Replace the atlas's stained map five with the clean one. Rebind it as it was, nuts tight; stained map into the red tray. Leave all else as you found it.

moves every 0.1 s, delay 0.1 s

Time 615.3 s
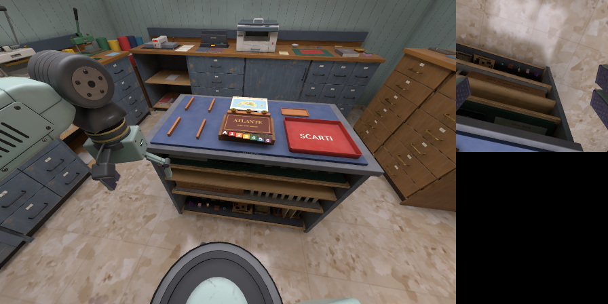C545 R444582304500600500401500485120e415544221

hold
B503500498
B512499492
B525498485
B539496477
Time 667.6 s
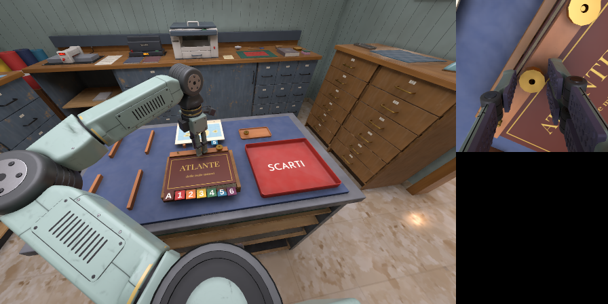C545 R471599352500600500558500418033e417555282

R501501500500559500500e500500500
R500500500500558500500
R500500500500558499500e500500499
R500500500500559499500
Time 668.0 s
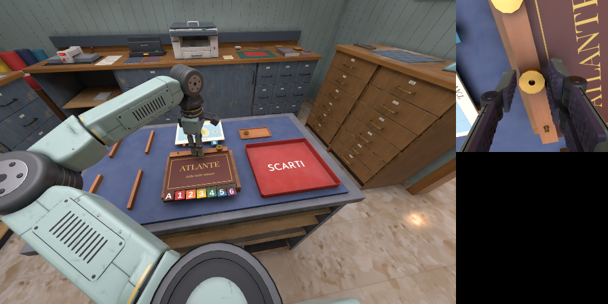C545 R471600353499600500479500402033e417556282

R500500500500545500482
R500500500500524500500
hold
hold
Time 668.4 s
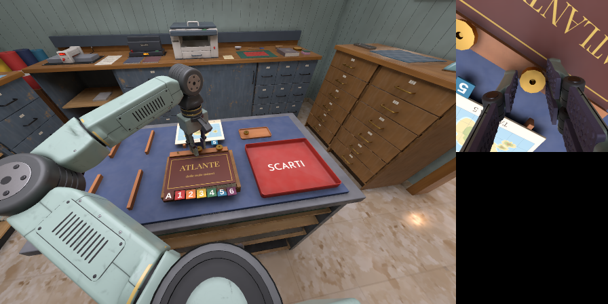C545 R471599353500600500426500433027e417558283

hold
hold
hold
hold
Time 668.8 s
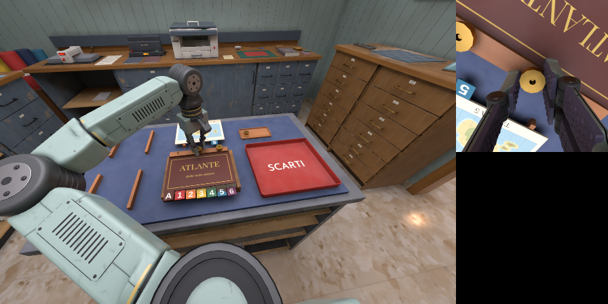C545 R471599353500600500425500434024e417558283

R500500500500487500500
R500500500500465500500e502485496
R500500500500448500500
R500500500500442501500
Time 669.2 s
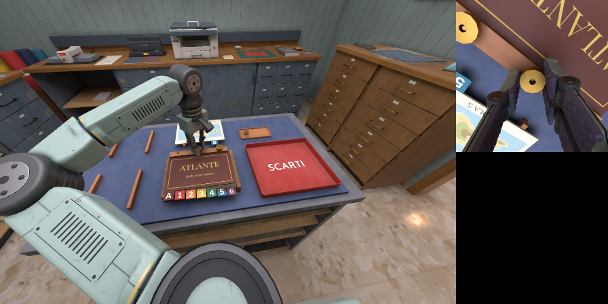C545 R471600353500600500441500420024e417556282

R500500500500441501500
R500500500500441500500
R500500500500442500500e504488497
R500499500500441500500e502496499
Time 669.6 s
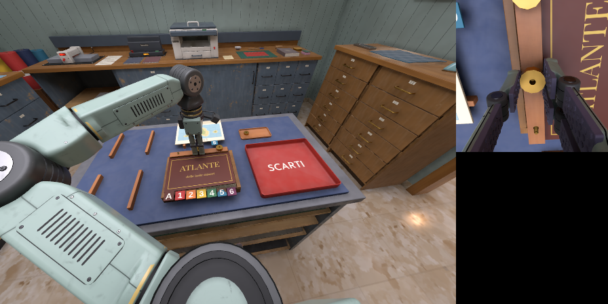C545 R471600353499600500519500402024e419548279

R500500500500442500500e500501500
R500500500500440500500e499502501
R500500500500440500500
R500500500500442500500e500500500
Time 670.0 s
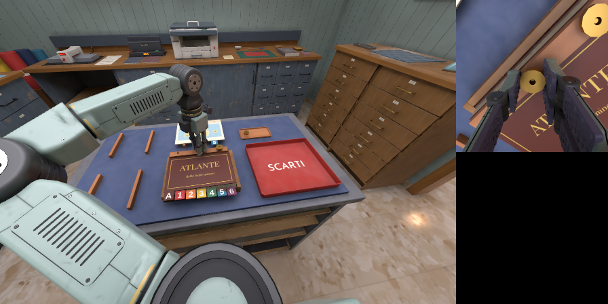C545 R471600353500600500585500448024e419547279

R500500500500442500500e500501500
R501499500500441500500e498506501
R501499500500441500500
R501500500500441500500e500501500
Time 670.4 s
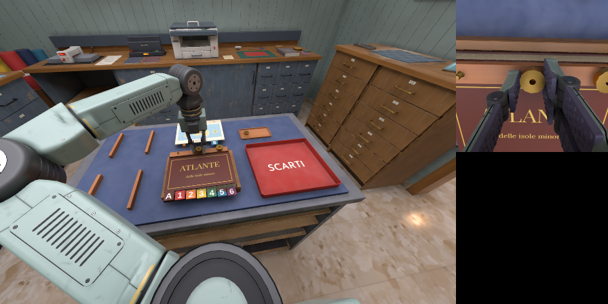C545 R471600352500600500596500527024e419547279

R500500500500440501500e500500500
R500500500500440501500e499505502
R500499500500441500500e500499500
R500498500500441500500e501497500
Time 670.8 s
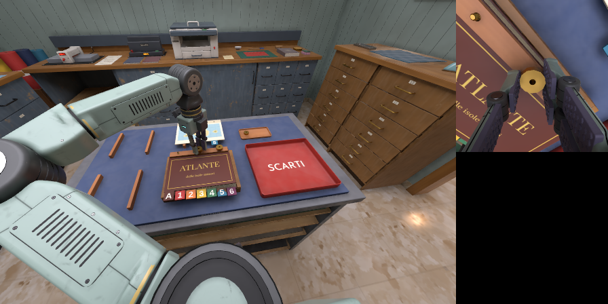C545 R471600352500600500545500589024e419547279

R500498500500441500500e501497500
R501498500500442500500
R500498500500454500500
R500499500500475500500
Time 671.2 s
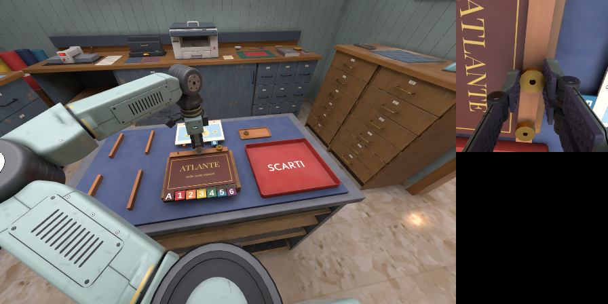C545 R471599352501600500464500593024e419545278

R500500500
hold
hold
R500493500
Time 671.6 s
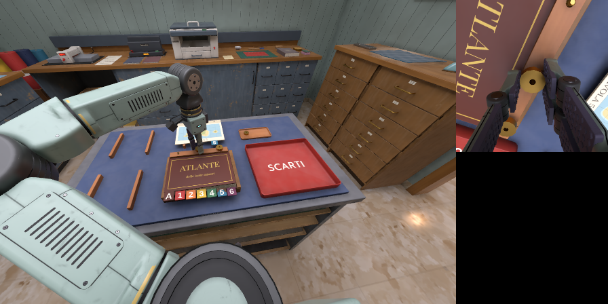C545 R471599352500600500445500583024e420542277

R501488501500501500500e502499502
R506485505500507500500
R514486511499517500500
R525490521500532500500
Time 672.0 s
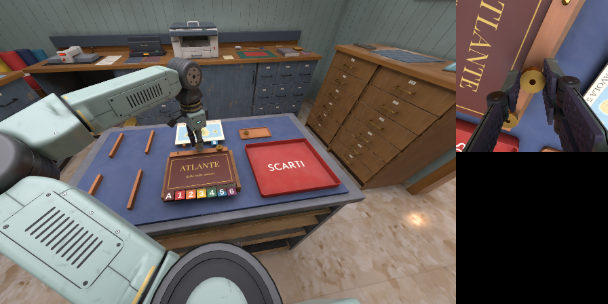C545 R472595353501600501448500585024e421542279

R535495528500546500500
R541499534500553500500
R544500537501554500500
R546500538501555500500
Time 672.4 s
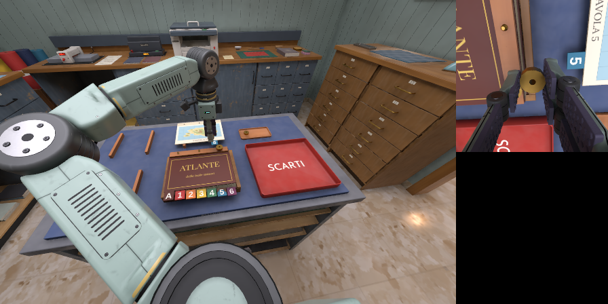C545 R485592364501600499502501600024e429545294

R546500538501556500500
R545501537501554500500
R544501537501554500500
R545500538501555499500
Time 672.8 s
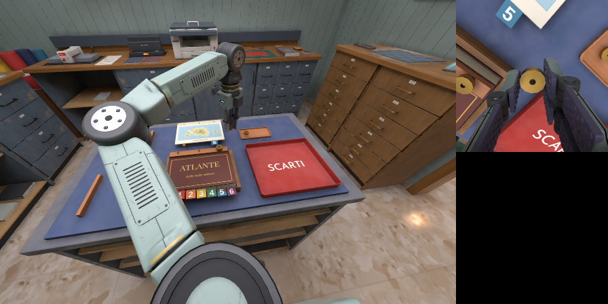C545 R503592379500600499572501570024e446550313

R546500538501555499500
R545502537502554500500
R544506537502555500500
R536517531501555499500
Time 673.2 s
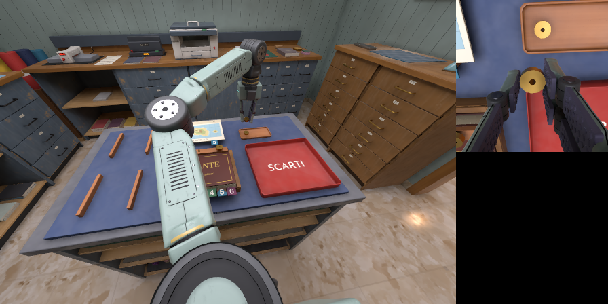C545 R522592394500600499600500500024e468553326

R526529522501554499500
R514538513501555499500
R505541506501554499500
R500540502501552499500
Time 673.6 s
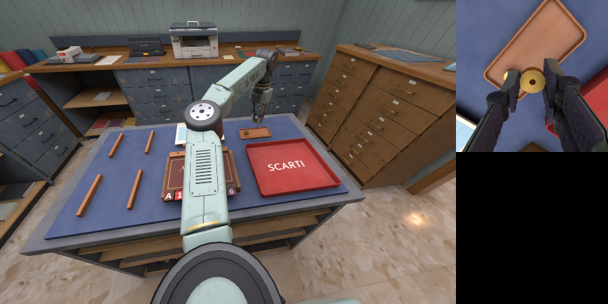C545 R534603403500600499571499430024e484560331

R499534500501547499500
R499524500500530500500
R500514500500512500500
R500506500500502500500
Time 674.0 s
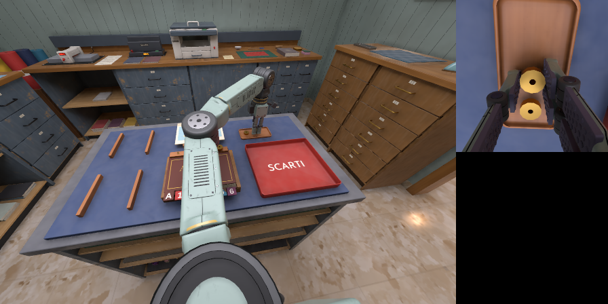C545 R534617404500600500516500401024e481567332

hold
hold
R500501500500500500512
hold
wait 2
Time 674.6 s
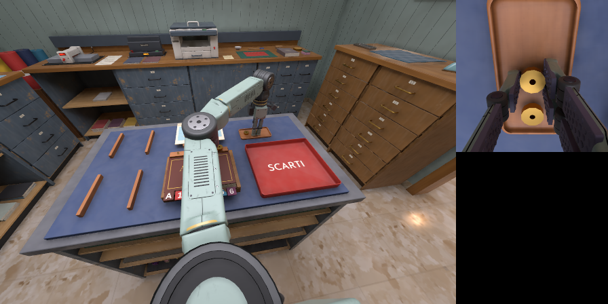C545 R534618404500600500514500401024e480568332

hold
hold
hold
hold
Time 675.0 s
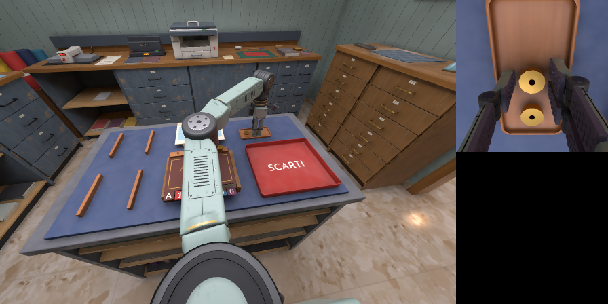C545 R534618404500600500514500401036e480568332

R500495500
R500486500
R499476500500508500500
R498470499500522500500
R497467496500534500500
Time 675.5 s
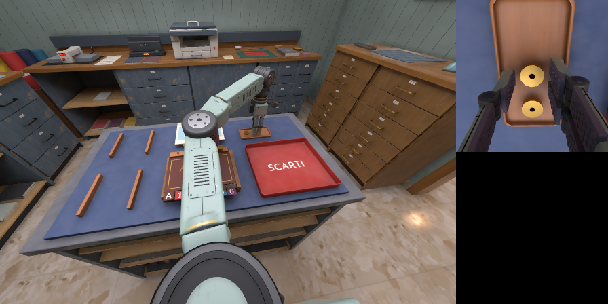C545 R534613404500600500511500401036e481565332

R495467493500539500500
R490470489500539500500
R485472484500539500500
R479476477500538500500
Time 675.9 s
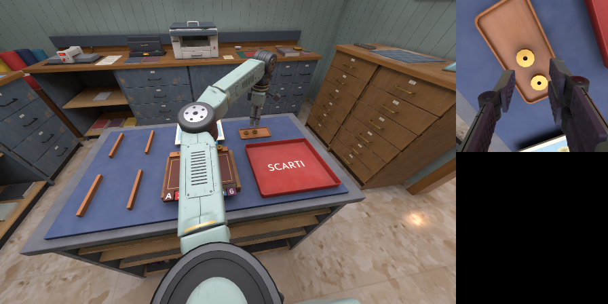C545 R532600401500600501461501408036e479559330

R473481469499538500500e458486483
R467488463499538500500
R464494460499538500500
R463498459499539500500e449493471
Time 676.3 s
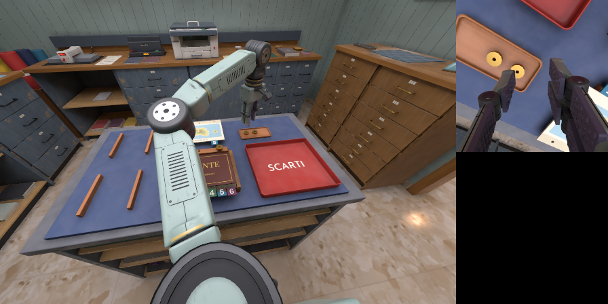C545 R521592389500600501419501442036e463554324

R464500460499538500500e454492469
R464501459499539500500
R463501458498539500500e458501466
R466502461498538500500e463497465
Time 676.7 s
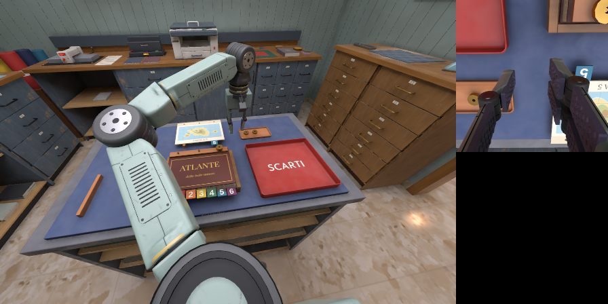C545 R506592373500600502400500494036e442553312

R469502464499538500500e468502468
R475505472499535500500
R482509481499528500500
R490509490499517500500
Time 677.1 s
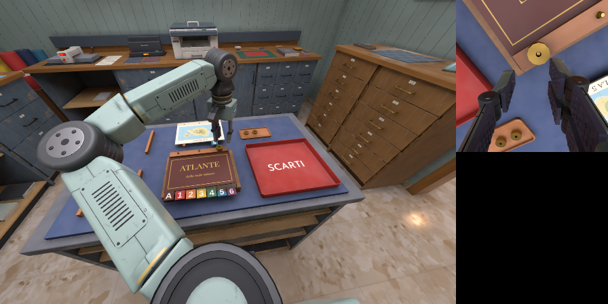C545 R494592358500600501411500545036e429554299

R496505495499508500500
R500501499
hold
hold
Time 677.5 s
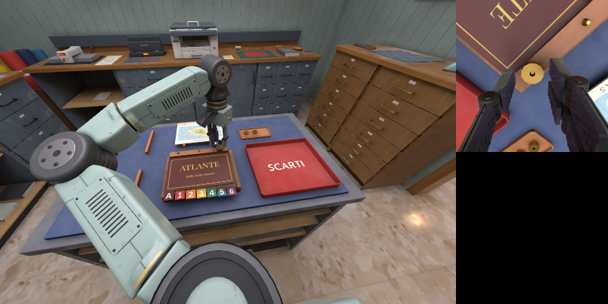C545 R491595355500600500419500559036e426557297

hold
R500506500500502500500
R500512500500505500500
R500514500
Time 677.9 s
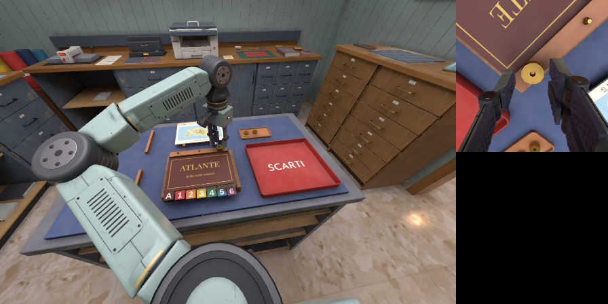C545 R491596356500600500420500560036e426557297

R500512500500503500479
hold
R499503500
hold
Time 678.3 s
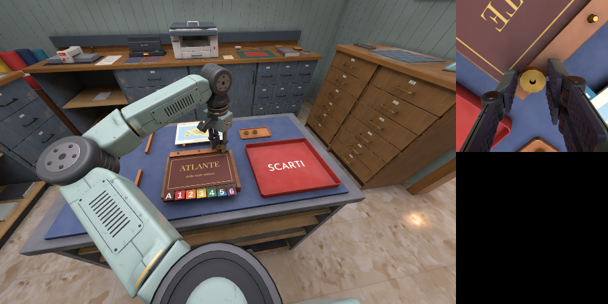C545 R491600355500600500422500563028e425560297

hold
R500500500
hold
hold
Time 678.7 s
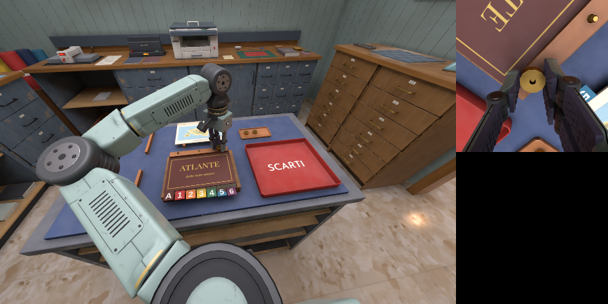C545 R491600356500600500422500563024e425560297

R500500500500496500500
R500500500500475500500
R500500500500452500500
R500500500500439500500
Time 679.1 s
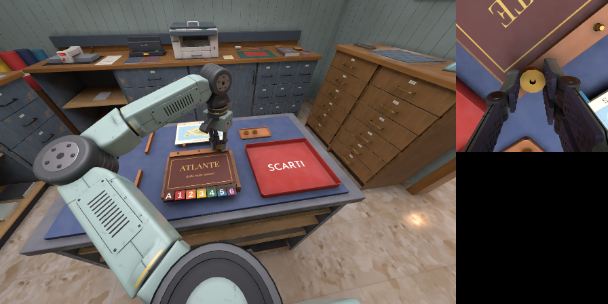C545 R491600356500600500410500544024e425559297

R500500500500437500500
R500500500500438500500e502478492
R500500500500437500500
R500500500500437500500
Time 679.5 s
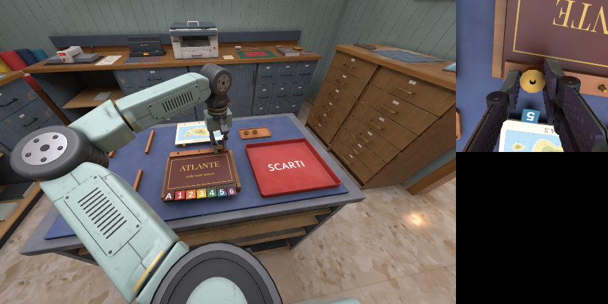C545 R491600356500600501409501460024e426552294

R500500500500436500500e502491497
R500500500499436500500e502495499
R500500500499436500500e500503502
R500500500500436500500e501498500
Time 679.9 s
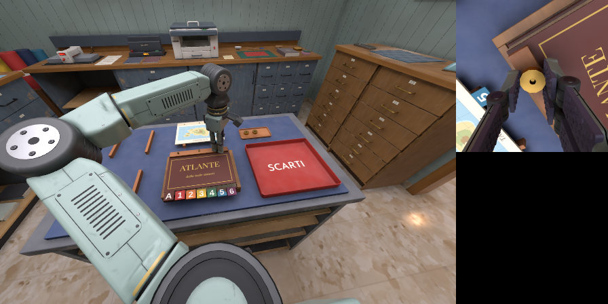C545 R491600356500600500474501403024e427547292

R500500499500437500500e500500500
R500500499500436500500e501498500
R500500500500437500500e500501501
R500500500500437500500e501499501
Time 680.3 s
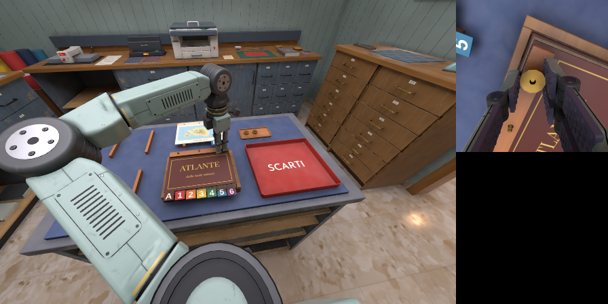C545 R491600356500600501559500419024e427547292

R500500500500437500500e501501501
R500500500500436500500e501499500
R500500500500437500500e500501501
R500500500500437500500e501499501
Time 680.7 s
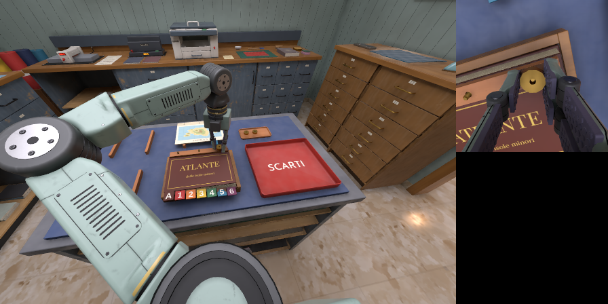C545 R491600355500600500600500496024e427546292

R500500500500437500500e500502501
R500500500500436500500e501500501
R500500500500437500500e500501501
R500500500500436500500e501499501
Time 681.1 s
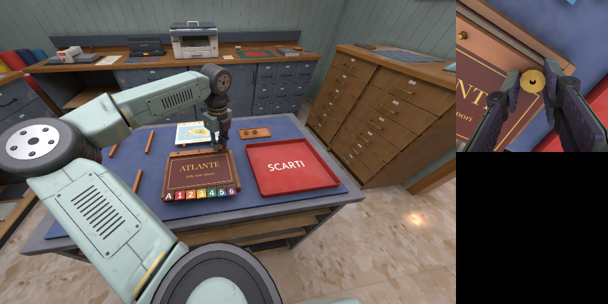C545 R491600355500600500566500575024e427547292

R500500500500438500500
R500500500500436500500e501497499
R500500500500440500500
R500500500499461500500e501498500
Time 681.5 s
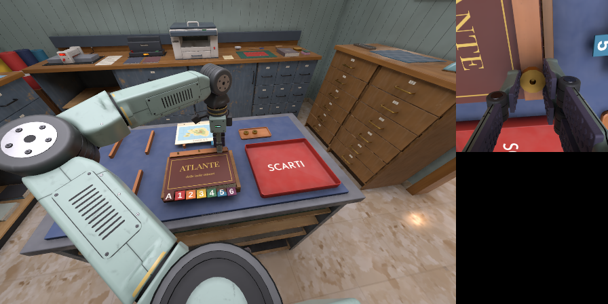C545 R491600355500600500484500599024e427545292

hold
hold
R500500500500500500500
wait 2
R500500500500500500510
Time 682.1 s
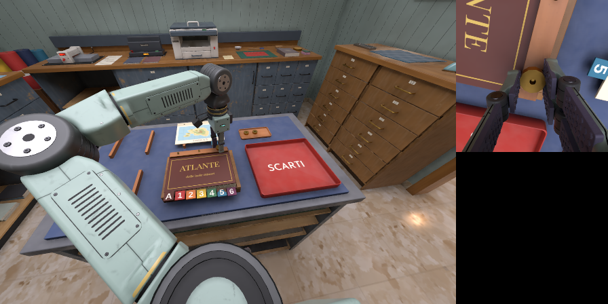C545 R491600355500600500461500592024e427545291

R500500500500500500509
hold
hold
R500500500500504500500
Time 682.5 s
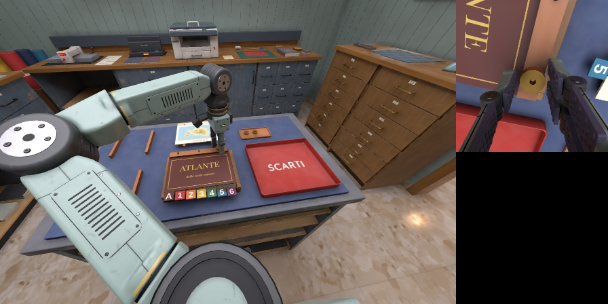C545 R491600355500600500461500592033e427545291

R500500500500525500500
R500500500500548500500
R500500500500561500500
R500500500500563500500e497523509
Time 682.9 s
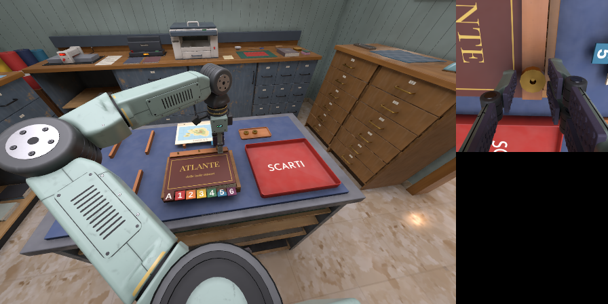C545 R491600355500600500493500600033e426548292

R500500500500564500500
R500501501500564500500
R500501500500563500500e501502502
R500500500500563500500
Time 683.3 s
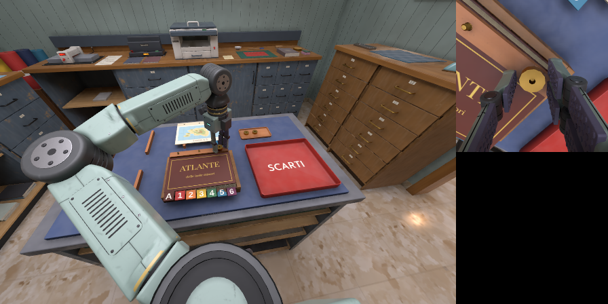C545 R491600355500600500574500567033e425556296

R499499500500564500500e501494498
R500500501500563500500
R500500501500564500500e500499500
R500500500500563500500e500499500
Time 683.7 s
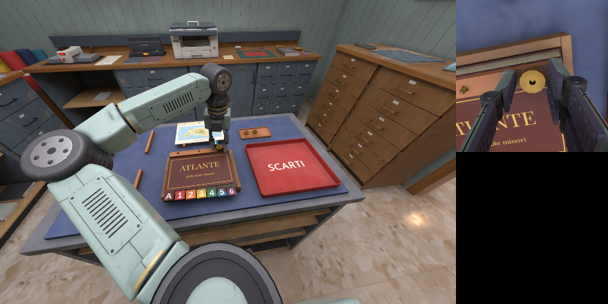C545 R491600356500600500599500484033e426555295

R500500500500565500500e499500499
R500500500500564500500e499499498
R500500500500564499500
R500500500500563500500e500500500
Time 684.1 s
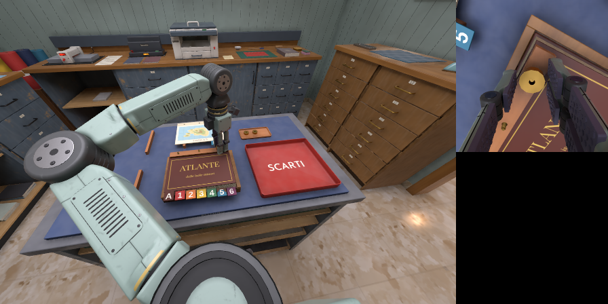C545 R491600356500600500549500413033e426556296

R501500500500564500500e501497500
R501500500500565500500e501497500
R500500500500564500500e500498499
R499500500500563500500
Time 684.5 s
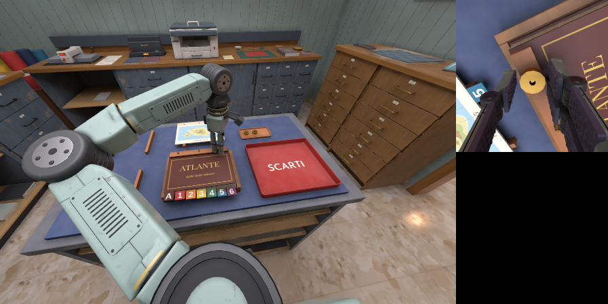C545 R491600356500600500462500407033e425556296

R500500500500563500500e500500500
R501500500499560500482e500499500
R500500500500539500500
R500500500500516500500
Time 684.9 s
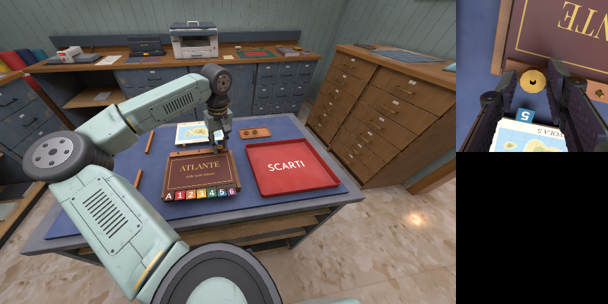C545 R491600356500600500405500470033e425556296

hold
hold
hold
hold
